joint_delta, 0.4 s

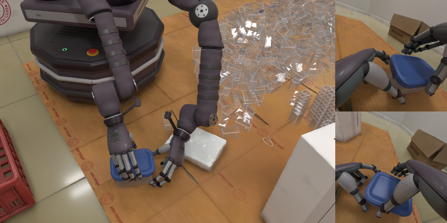R joints -55 110 -30 47 39 -1 11, 585 322 96, -1 27 -96, 94 34 8, 114, tips 15 -24 137, 21 109 141, 4 109 141, -13 110 136, -28 111 118. L joints 69 90 31 60 57 34 -89, 571 366 40, 39 -73 -57, -90 -43 -6, 111, tips 15 21 139, 24 -105 141, 6 -106 141, -8 -32 70, -22 -32 63. Torso joints 20. Camera 1126 530 895, -70 -13 -70, -18 98 0

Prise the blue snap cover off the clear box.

R500540468456510511527500 L498522519506511475469501t500500500i500500500m500500500r500500499l499500500 T499
